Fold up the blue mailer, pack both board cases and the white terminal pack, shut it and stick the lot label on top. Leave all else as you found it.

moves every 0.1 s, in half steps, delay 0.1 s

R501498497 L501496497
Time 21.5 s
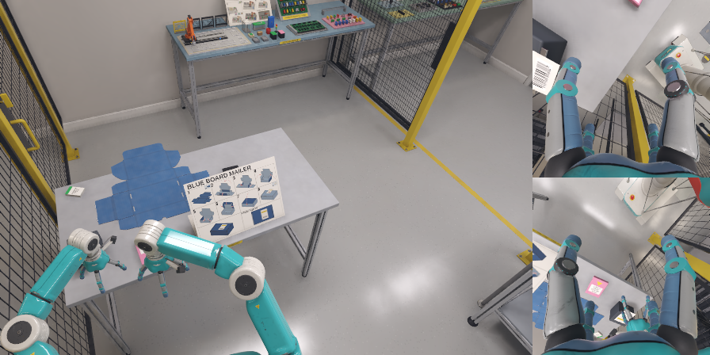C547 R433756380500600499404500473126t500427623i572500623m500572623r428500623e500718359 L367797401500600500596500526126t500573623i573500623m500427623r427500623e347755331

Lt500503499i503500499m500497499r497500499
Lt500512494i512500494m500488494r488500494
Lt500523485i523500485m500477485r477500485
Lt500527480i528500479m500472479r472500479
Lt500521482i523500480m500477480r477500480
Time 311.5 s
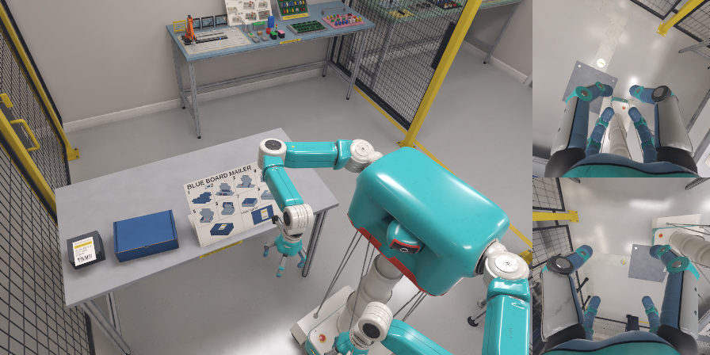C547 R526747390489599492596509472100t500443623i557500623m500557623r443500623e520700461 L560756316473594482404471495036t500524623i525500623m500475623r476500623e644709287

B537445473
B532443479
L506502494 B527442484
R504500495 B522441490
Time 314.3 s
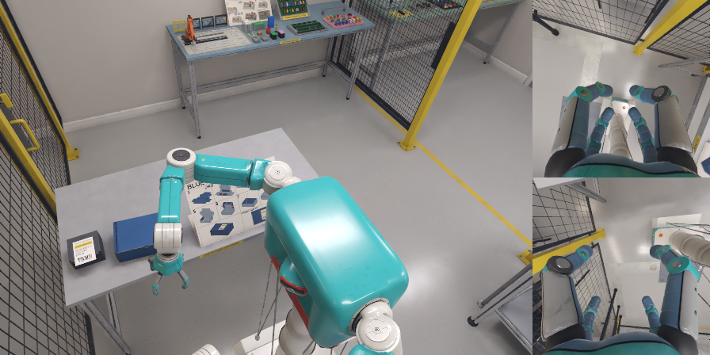C547 R440747372487599494590509456100t500443623i557500623m500557623r443500623e444700444 L461755294469594487405471511036t500524623i525500623m500475623r476500623e533709250

hold
hold
hold
hold
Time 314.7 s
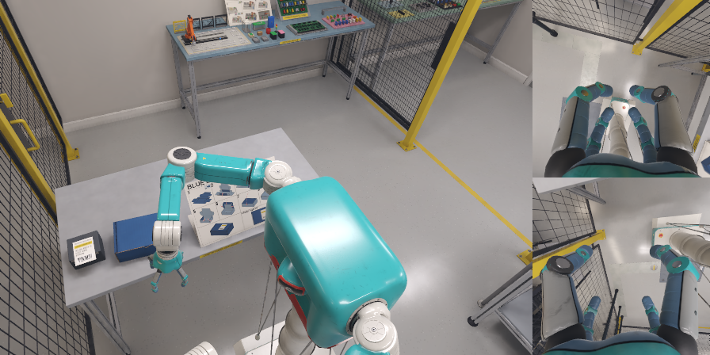C547 R439747374487599494589509455100t500443623i557500623m500557623r443500623e445700446 L460755296469594487405471513036t500524623i525500623m500475623r476500623e531709250

B500500500
R503500498 L503500498 B501500496
B506500487
B511499475
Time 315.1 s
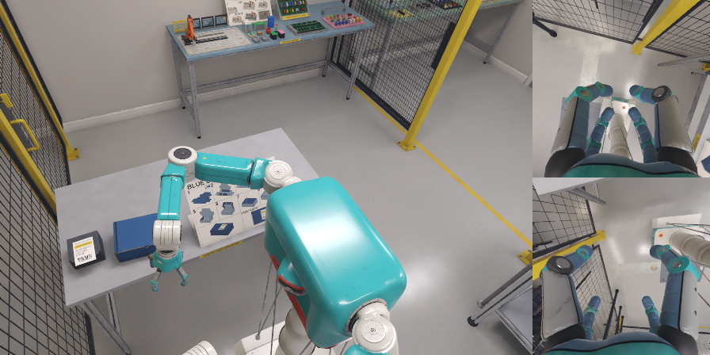C547 R439747375487599495588509454100t500443623i557500623m500557623r443500623e446700446 L459755297469594487405471514036t500524623i525500623m500475623r476500623e530709250

R496502497 L496504497 B515499464
B520498451
L506500503 B525496441
R521494513 B530494435
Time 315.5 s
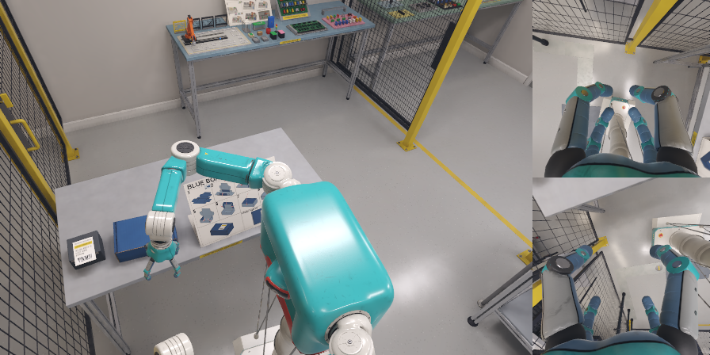C547 R431748385488599497582509443100t500443623i557500623m500557623r443500623e449700456 L441757304469595492407472525036t500524623i525500623m500475623r476500623e512709251

R526492526 L524484526 B529493432
B521494421
B517494406
B516494397
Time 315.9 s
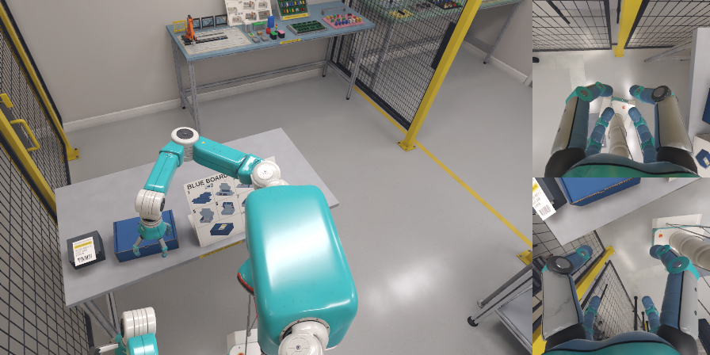C547 R422747405486599498572509431100t500443623i557500623m500557623r443500623e450699474 L419755323467594496413471540036t500524623i525500623m500475623r476500623e478707257

R503500496 L500502500 B519494405
R494500506 L496500509 B522491439
B522486475
R473506488 L475514489 B520485476
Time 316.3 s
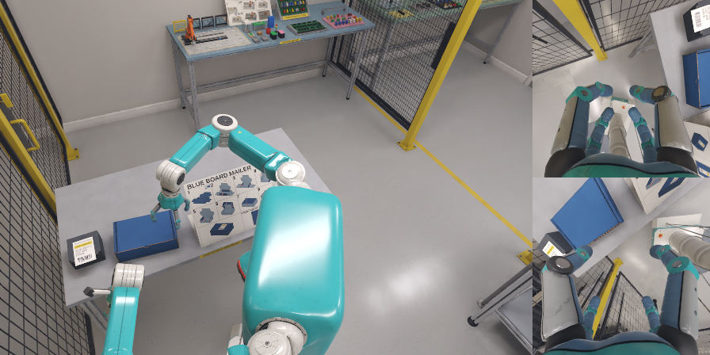C547 R429747432486599501551509415100t500443623i557500623m500557623r443500623e472700492 L404755355467594505426471561036t500524623i525500623m500475623r476500623e440708279

B516483486
R514494501 L513490499 B509481508
L509492500 B507480512
B513481496
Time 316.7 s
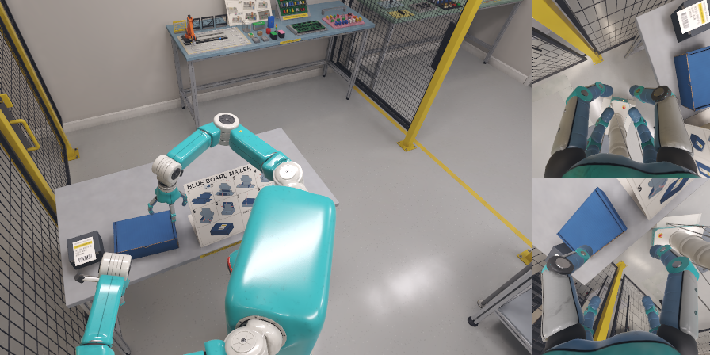C547 R427747438486599503546509411100t500443623i557500623m500557623r443500623e476700495 L397755362467594507431471566036t500524623i525500623m500475623r476500623e427708286

B522481477
R492502509 L493500508 B531480469
R492504511 B537480459
B542479452
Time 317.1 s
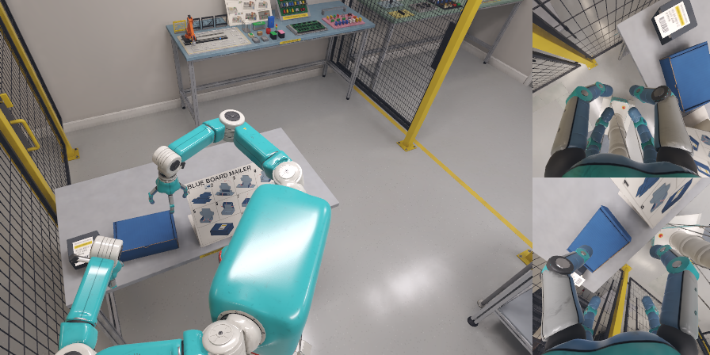C547 R424747452487599504534509407100t500443623i557500623m500557623r443500623e479700501 L386756381469594511439471574036t500524623i525500623m500475623r476500623e410709299

B544478453
R503496501 B543476458
L502498503 B539475464
B531474475
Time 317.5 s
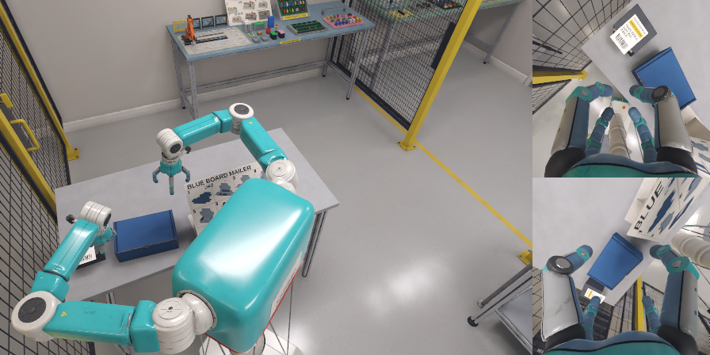C547 R424747475488599507515509402100t500443623i557500623m500557623r443500623e487700512 L372756412472594517455471584036t500524623i525500623m500475623r476500623e380708327

B521472491
R507494492 L507494492 B511471508
hold
hold
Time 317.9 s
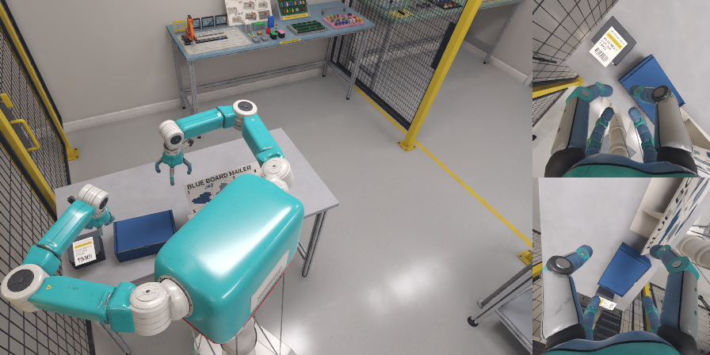C547 R423748484489599508508509401100t500443623i557500623m500557623r443500623e491700517 L367756425473594519461471588036t500524623i525500623m500475623r476500623e366708344

hold
hold
hold
hold
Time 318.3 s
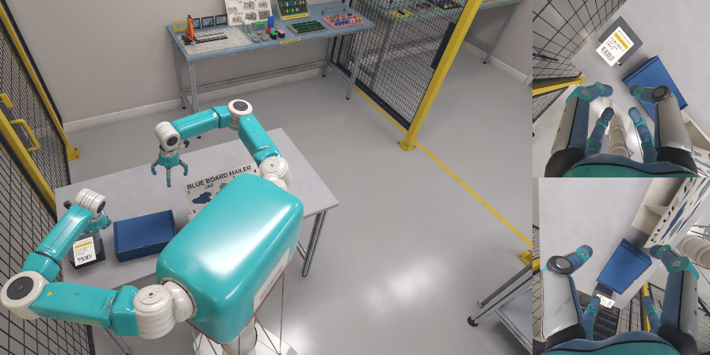C547 R420748481488599507511509401100t500443623i557500623m500557623r443500623e486700517 L366756421472594518458471586036t500524623i525500623m500475623r476500623e367708340

hold
hold
hold
L492516491506512506500 B500500500
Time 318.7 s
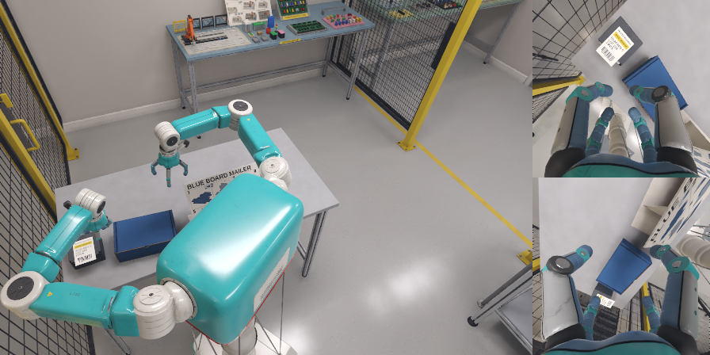C547 R420747481488599507511509401100t500443623i557500623m500557623r443500623e486700517 L366756421472594518458471586036t500524623i525500623m500475623r476500623e367709340

L482536480510524513500
L475546475512530514500
R505496497 L477542479512530514500
L480540481512530514500
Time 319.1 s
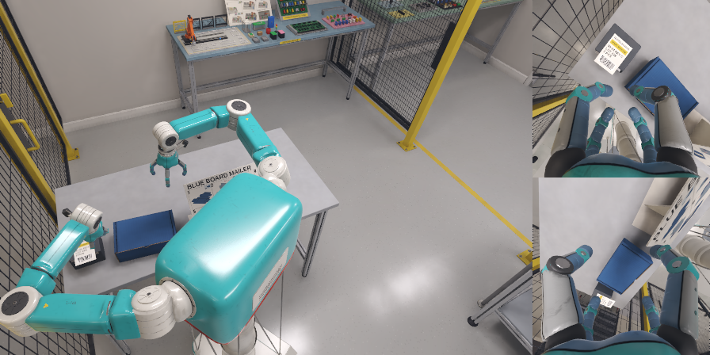C547 R419748481489599507512509401100t500443623i557500623m500557623r443500623e485700518 L361764418469590530476462589036t500524623i525500623m500475623r476500623e367712331

L480542481511530515500
L475544480511530515500
L474544478512530514500
L477544476512530514500
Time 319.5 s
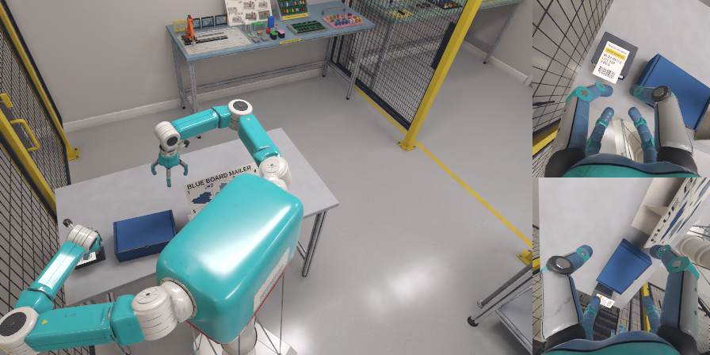C547 R420748481488599507512509401100t500443623i557500623m500557623r443500623e486700518 L356773414468584544500454589036t500524623i525500623m500475623r476500623e368718320

R503496498 L479542475512528514500
L475542475512528514500
R497498499 L473544476512528514500
R499498498 L475546480512530514500
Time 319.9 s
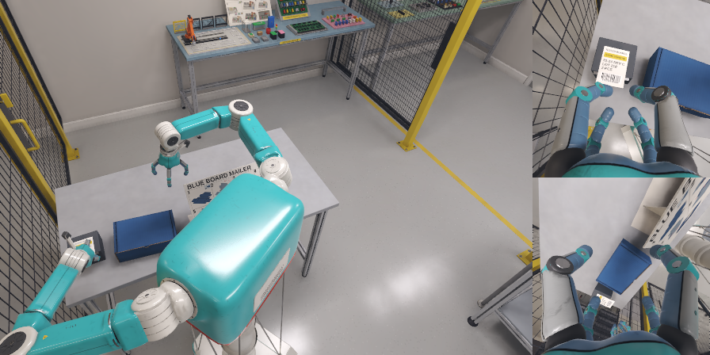C547 R420747481488599507511509401100t500443623i557500623m500557623r443500623e486700517 L351783410471576558524447581036t500524623i525500623m500475623r476500623e371722310

L478544481512530514500e506504483
L477544479512530514500
L477542479512530514500
L476544481512530514500
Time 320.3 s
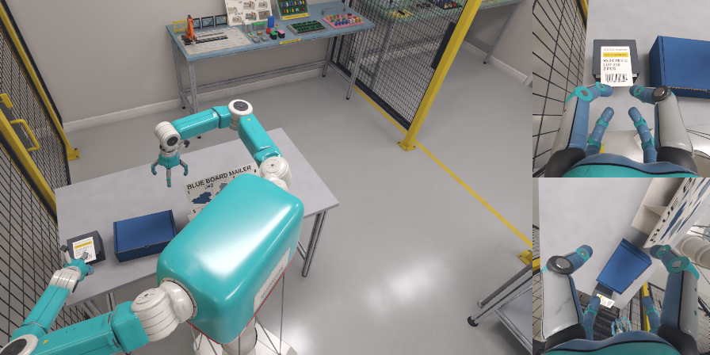C547 R420747481488599508511509401100t500443623i557500623m500557623r443500623e486700517 L345793406478568570546444569036t500524623i525500623m500475623r476500623e373723306

L476538481512526514500
L483520486508516509500
hold
hold
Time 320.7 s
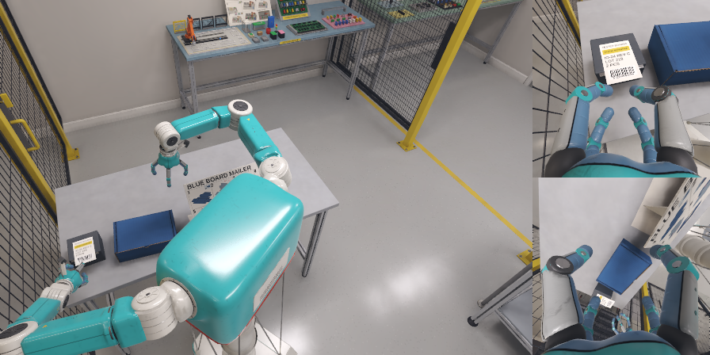C547 R420748481488599507511509401100t500443623i557500623m500557623r443500623e486700517 L341800403484562577561444557036t500524623i525500623m500475623r476500623e370718312

L502498499500500500500
hold
hold
L497528520
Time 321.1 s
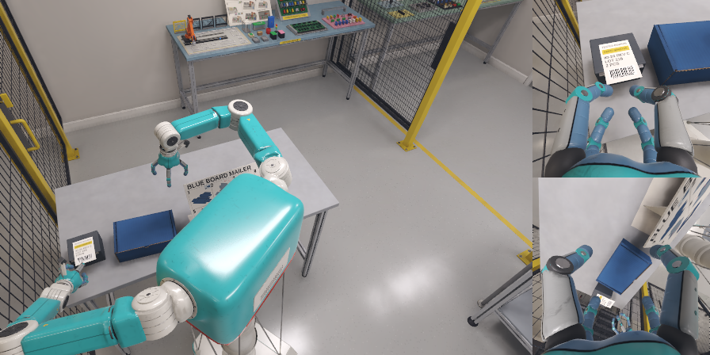C547 R420747481488599507511509401100t500443623i557500623m500557623r443500623e486700517 L341800403484562577561444557036t500524623i525500623m500475623r476500623e370717312

L493554541
L493548548
L491522544
L491504542
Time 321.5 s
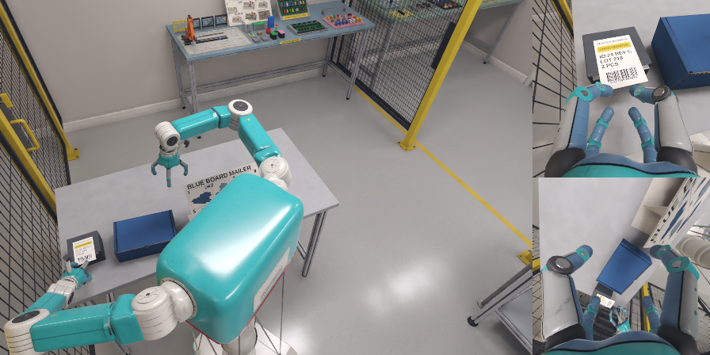C547 R420748481488599507511509401100t500443623i557500623m500557623r443500623e486700517 L339809411485562577561444557036t500524623i525500623m500475623r476500623e369724322

L494498538
L496496525
hold
hold
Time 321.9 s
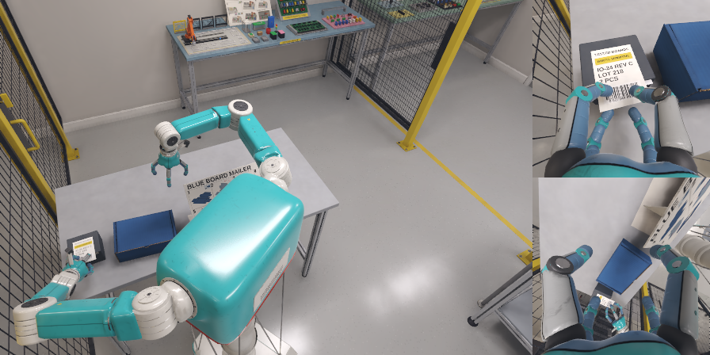C547 R420747481488599507511509401100t500443623i557500623m500557623r443500623e486700517 L338809418484562577560444557036t500524623i525500623m500475623r476500623e369725331

Lt500495500i496500500m500504500r504500500
Lt500494500i495500500m500505500
Li495500500m500505500r505500500
Lt500494500i495500500m500505500r505500500
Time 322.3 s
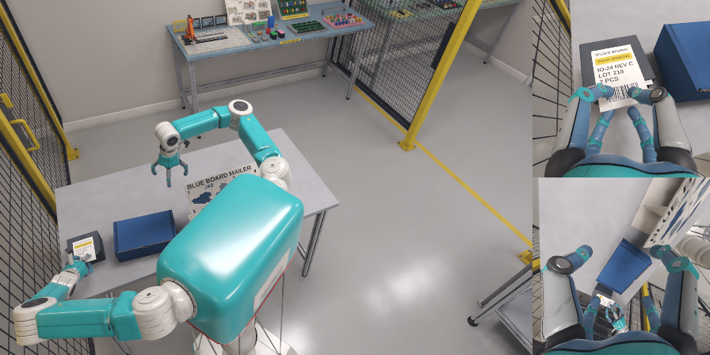C547 R420747481488599507511509401100t500443623i557500623m500557623r443500623e486700517 L338809418484562577560444557028t500520623i522500623m500478623r479500623e369725331

Lt500494500i495500500m500505500r505500500
Lt500494500i495500500m500505500r505500500
Lt500494500i494500500m500505500r505500500
Lt500495500i494500500m500506500r505500500
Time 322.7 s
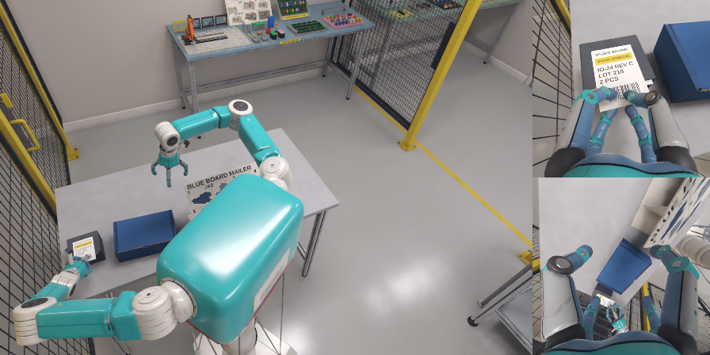C547 R420747481488599507511509401100t500443623i557500623m500557623r443500623e486700517 L338809418484562577561444557016t500513624i516500623m500484623r484500623e369725331

Li494500500m500506500r505500500
Li495500500m500506500r505500500
Lt500495498i493500497m500507497r507500497
Lt500488493i484500490m500516490r516500491
